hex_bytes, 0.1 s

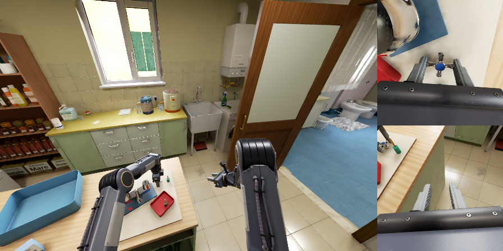R 144 682 521, -51 64 57, 75 0 67, 34. L -214 797 567, 0 100 0, -15 0 99, 49. Base. Camera 822, 0 51 86, 100 0 0

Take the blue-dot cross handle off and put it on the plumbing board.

800800800800800800B0E8008008008008008006D0800800800
